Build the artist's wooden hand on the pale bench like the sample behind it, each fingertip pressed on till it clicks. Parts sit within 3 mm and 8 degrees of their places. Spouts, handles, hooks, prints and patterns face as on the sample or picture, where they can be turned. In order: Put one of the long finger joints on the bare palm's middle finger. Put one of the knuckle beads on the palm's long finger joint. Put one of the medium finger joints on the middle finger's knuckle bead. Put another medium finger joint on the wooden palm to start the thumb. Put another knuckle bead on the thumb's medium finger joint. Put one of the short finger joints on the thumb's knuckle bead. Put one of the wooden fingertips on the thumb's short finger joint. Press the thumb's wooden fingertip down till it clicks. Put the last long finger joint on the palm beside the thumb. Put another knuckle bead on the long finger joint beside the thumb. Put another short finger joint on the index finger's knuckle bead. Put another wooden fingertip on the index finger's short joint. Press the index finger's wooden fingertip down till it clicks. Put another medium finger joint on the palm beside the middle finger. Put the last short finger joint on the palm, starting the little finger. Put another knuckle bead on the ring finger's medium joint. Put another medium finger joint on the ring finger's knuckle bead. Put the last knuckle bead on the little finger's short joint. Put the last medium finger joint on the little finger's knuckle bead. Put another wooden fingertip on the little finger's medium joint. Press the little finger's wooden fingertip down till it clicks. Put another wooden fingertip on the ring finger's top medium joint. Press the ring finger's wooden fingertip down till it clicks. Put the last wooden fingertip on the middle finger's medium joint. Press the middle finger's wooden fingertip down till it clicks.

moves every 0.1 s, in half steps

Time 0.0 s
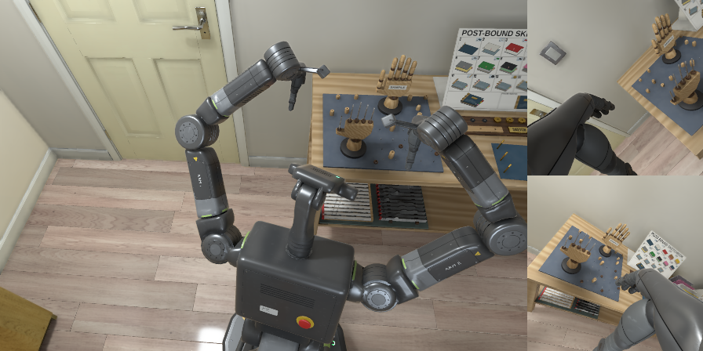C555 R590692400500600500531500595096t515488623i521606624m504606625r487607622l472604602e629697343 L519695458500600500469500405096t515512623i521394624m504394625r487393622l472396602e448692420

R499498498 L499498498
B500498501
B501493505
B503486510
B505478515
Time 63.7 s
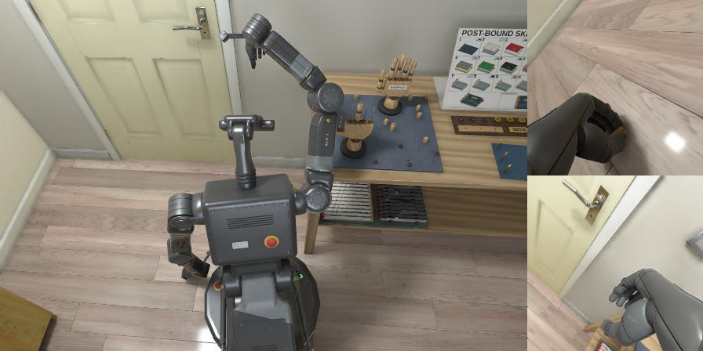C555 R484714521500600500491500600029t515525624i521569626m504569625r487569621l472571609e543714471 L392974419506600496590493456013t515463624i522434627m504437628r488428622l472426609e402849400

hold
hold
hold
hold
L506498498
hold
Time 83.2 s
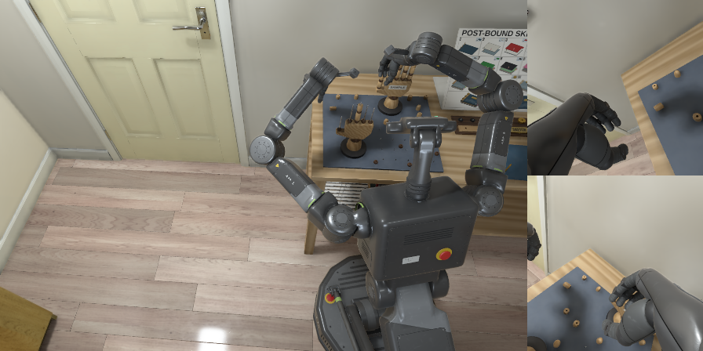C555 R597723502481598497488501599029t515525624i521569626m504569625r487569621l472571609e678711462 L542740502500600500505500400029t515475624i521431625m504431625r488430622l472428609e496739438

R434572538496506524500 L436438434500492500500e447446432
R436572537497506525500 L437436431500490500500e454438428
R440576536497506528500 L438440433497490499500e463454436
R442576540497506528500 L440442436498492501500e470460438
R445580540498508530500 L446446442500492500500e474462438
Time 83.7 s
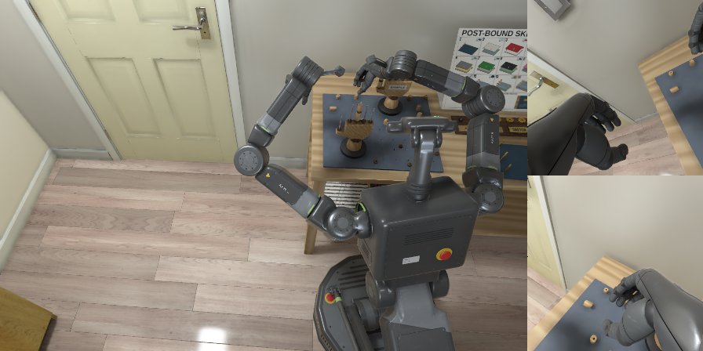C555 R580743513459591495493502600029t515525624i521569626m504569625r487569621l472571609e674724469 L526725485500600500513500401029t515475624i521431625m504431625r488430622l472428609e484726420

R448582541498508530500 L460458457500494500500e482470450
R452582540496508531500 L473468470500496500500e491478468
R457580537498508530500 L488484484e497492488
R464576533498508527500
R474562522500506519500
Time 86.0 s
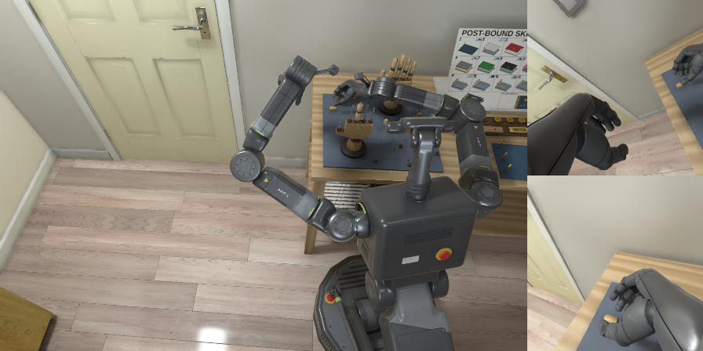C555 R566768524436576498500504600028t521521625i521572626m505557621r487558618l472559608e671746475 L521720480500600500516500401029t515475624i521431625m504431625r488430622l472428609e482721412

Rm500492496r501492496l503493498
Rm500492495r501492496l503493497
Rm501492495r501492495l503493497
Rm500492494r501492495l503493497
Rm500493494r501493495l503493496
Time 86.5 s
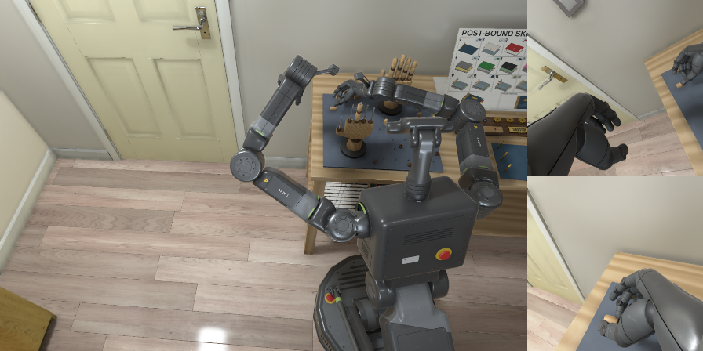C555 R566768524436576498500504600021t521521625i522572626m505543613r489545611l477548604e671746475 L521720480500600500516500401029t515475624i521431625m504431625r488430622l472428609e482721412

Rm499493494r501493495l503494496
Rm499494494r501493494l502494496
Rm500494493r501494494l502494496
R502508496m500494493r501494494l503494495
R501518497500502500500m501494493r501494494l503495495
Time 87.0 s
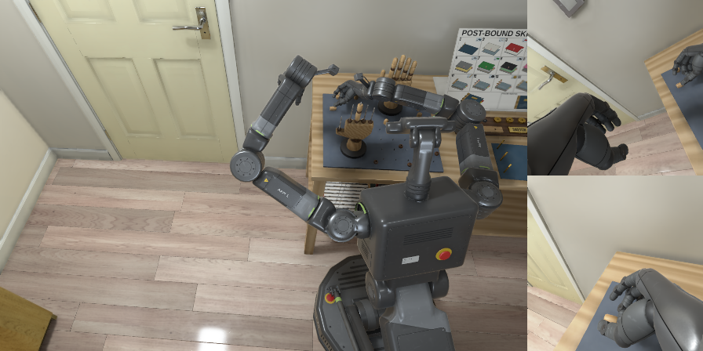C555 R566769523436576498501504600016t521521625i521572626m504533602r491534601l480538596e671746475 L521720480500600500516500401029t515475624i521431625m504431625r488430622l472428609e482721412

R502526499m501496494r501495493l503495495
R501526497500502500500m501498495r501495493l503495495
R502528496500502500500m500499496r500496494l503497495
R501526497m500500497r500497495l503498496
R501524497500502500500m500500497r500498496l502499497
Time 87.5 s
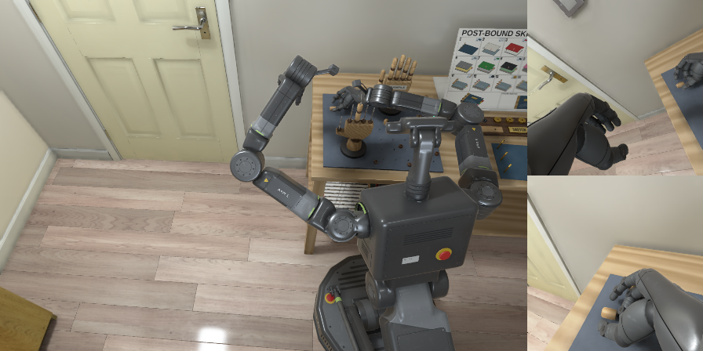C555 R566776523436577499502504600015t521521624i521572626m505530595r491528592l481532589e671750475 L521720480500600500516500401029t515475624i521431625m504431625r488430622l472428609e482721412

R501522497500504500500m500500497r500499496l503499497
R501512497m500500497l503500497
R502504499m500500497r500500497l503500497
R502498499m500500497r500500497l503500497
Rm500500497l503500497
Rm500500497r500501498l502500497
Rm500501497r500501498l502500497
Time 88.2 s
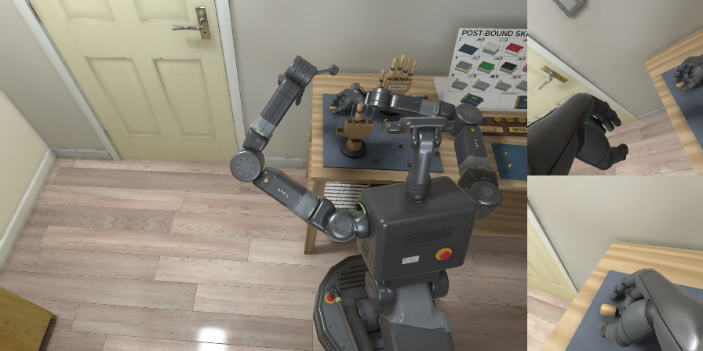C555 R565779523436577500504504600015t521521624i521572626m505530588r492527585l481531584e671752475 L521720480500600500516500401029t515475624i521431625m504431625r488430622l472428609e482721412

Rt499510501i501496501r499501498l503500497
Rm500501498r499501498l503500497
Rt500511500i500496500m500501497r499501498l502500497
Rt500507499i500494500r500501497l502500497
Rm500501497l503500497
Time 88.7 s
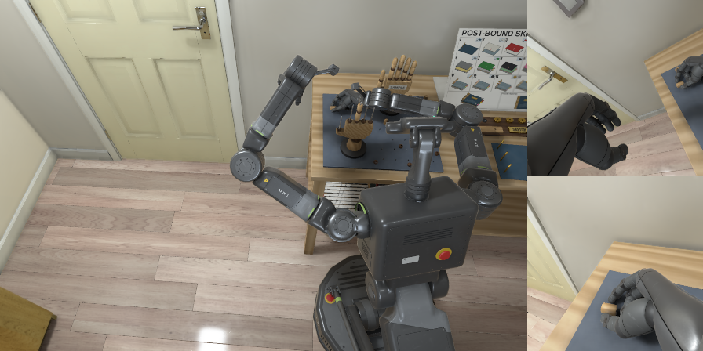C555 R565779523436577500504504600000t521534625i522565627m505532584r492528581l481531580e671752475 L521720480500600500516500401029t515475624i521431625m504431625r488430622l472428609e482721412

Ri500494500m500501497r500501498l503500497
Ri499493498m500501497r499501498l502500497
Ri499491497m500501497r499501498l502500497
Rt500503500i499492498r499501498l502500497
Rt501506499m500501498r500501498l502500497
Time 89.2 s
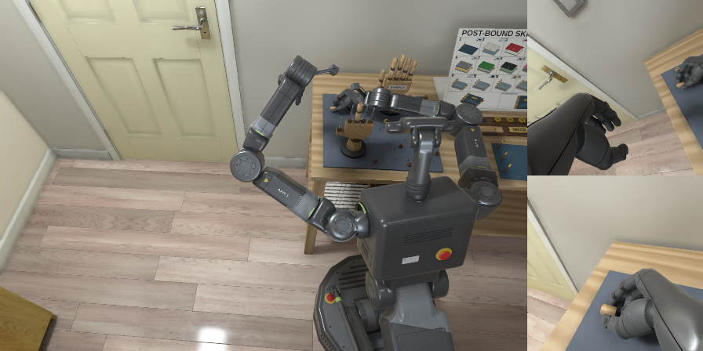C555 R565779523436577500504504600000t520531625i521560626m505533579r491529577l481531577e671752475 L521720480500600500516500401029t515475624i521431625m504431625r488430622l472428609e482721412

Rt501509498r500501498l502500497
Rt502512497r500501498l502500497
Rt502512497r500501498l502500497
hold
hold
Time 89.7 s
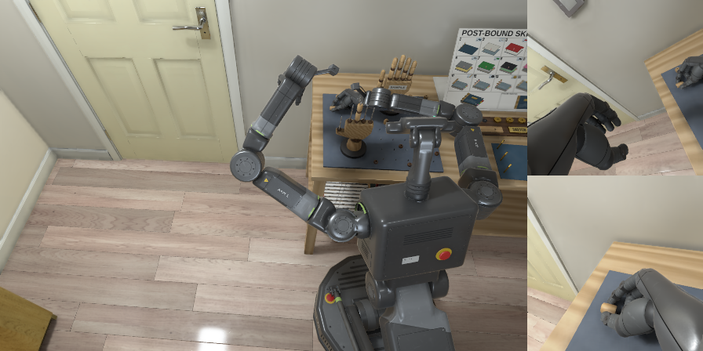C555 R565779523436577500504504600000t522535625i521562627m505534578r492531573l481531573e671752475 L521720480500600500516500401029t515475624i521431625m504431625r488430622l472428609e482721412

hold
hold
R502490499
R502480499
R504466500502498496500
R509460503501496490500
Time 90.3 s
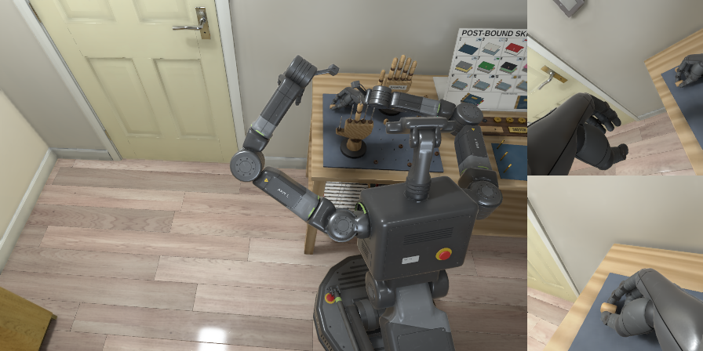C555 R566776523436577500504503600000t522535625i521562627m505534578r492531573l481531573e671750475 L521720480500600500516500401029t515475624i521431625m504431625r488430622l472428609e482721412

R515458509500494481500
R519462511499492472500
R523470514502492466500
R524476515501490464500
R527480516502490463500
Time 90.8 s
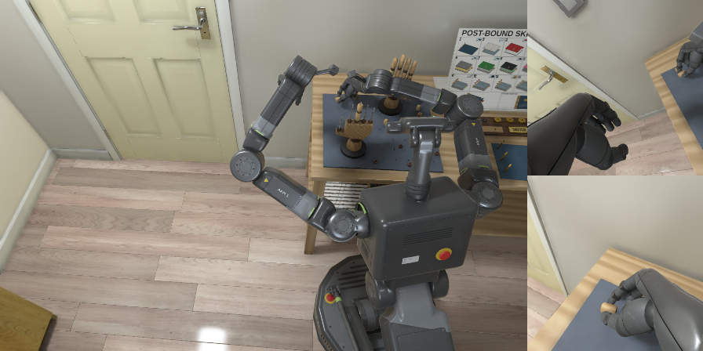C555 R571768527457590496498503600000t522535625i521562627m505534578r492531573l481531573e665739474 L521720480500600500516500401029t515475624i521431625m504431625r488430622l472428609e482721412

R526482514502490463500
R526484514502490463500
R526482514502490463500
R526484514505490463500
R524484515505490463500
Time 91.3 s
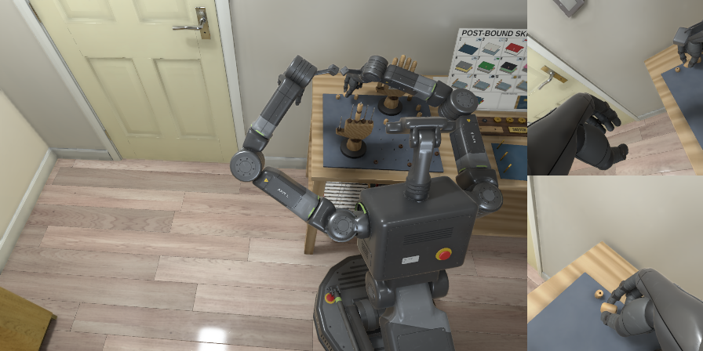C555 R578765531489599495489503599000t522535625i521562627m505534578r492531573l481531573e657731473 L521720480500600500516500401029t515475624i521431625m504431625r488430622l472428609e482721412

R523486514505490463500
R525486513505490463500
R525488513508490464500
R524492511508490464500
R523496509508490464500
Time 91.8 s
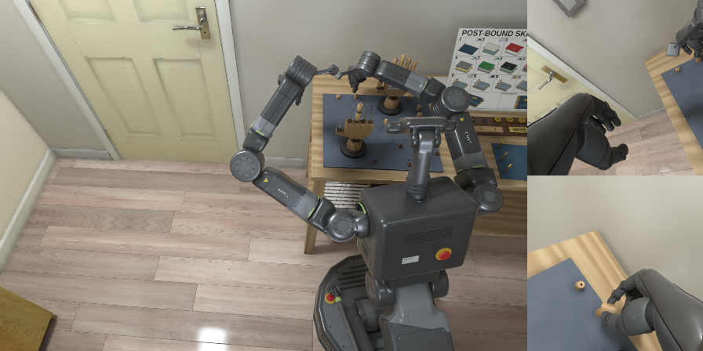C555 R585762535522598501482503598000t522535625i521562627m505534578r492531573l481531573e648726471 L521720480500600500516500401029t515475624i521431625m504431625r488430622l472428609e482721412

R523498506508490464500
R525502505510490463500
R524506501510490463500
R525512498511490465500
R524516497511490465500
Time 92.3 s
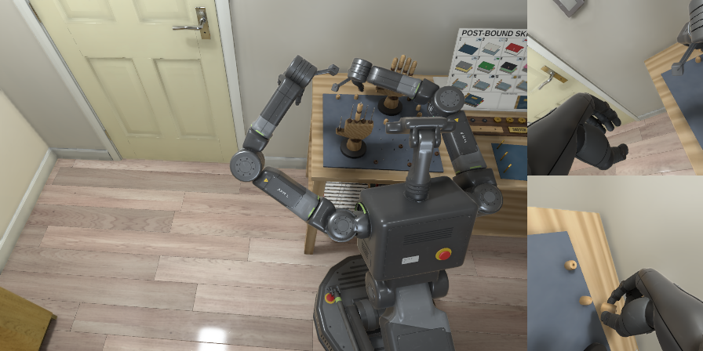C555 R591763537549587510475503597000t522535625i521562627m505534578r492531573l481531573e644724469 L521720480500600500516500401029t515475624i521431625m504431625r488430622l472428609e482721412

R525524494511490465500
R523530492510490467500
R522536493508490471500
R517538494506492477500
R513538494505496485500
